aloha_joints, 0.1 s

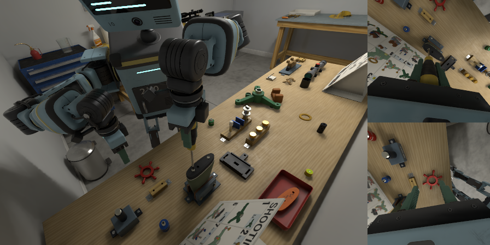R joints 108 42 -75 109 92 -103 132, 458 -189 182, 0 0 -100, -90 -43 0, 52. L joints 138 3 -107 54 -59 94 99, 575 33 301, 0 -1 -100, -78 63 0, 29. Torso joints 452. Base. Camera 874 -31 619, -75 13 -65, 25 96 -9
[2.405, 0.059, -1.865, 0.942, -1.038, 1.641, 1.726, 0.26, 1.885, 0.733, -1.316, 1.909, 1.608, -1.794, 2.299, 0.47, 0.452, 0.000, 0.000, 0.000]

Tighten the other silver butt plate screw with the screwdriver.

[2.418, 0.059, -1.913, 0.955, -0.995, 1.605, 2.188, 0.00, 1.884, 0.732, -1.316, 1.908, 1.608, -1.794, 2.300, 0.48, 0.452, 0.000, 0.000, 0.000]
